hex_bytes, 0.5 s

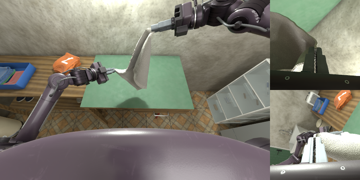R 76 223 403, -94 32 11, 33 79 51, 3. L -136 480 414, 62 48 62, -44 -45 78, 3. Base. Head 0 60. Camera 760, 0 87 50, 100 0 0

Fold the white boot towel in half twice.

7AC9A189787C8FB3C9FFF9499A96D07A29DB998FFF800800800800800
